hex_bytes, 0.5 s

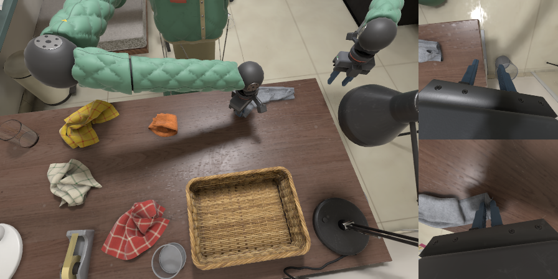R 115 725 431, 0 100 0, -66 0 -75, 11. L 480 657 522, 0 100 0, 98 0 -18, 43. Base. Camera 740, -1 92 40, 100 1 0

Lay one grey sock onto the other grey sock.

7FC7C880180A80B800FD58008008008008008009CF800800800
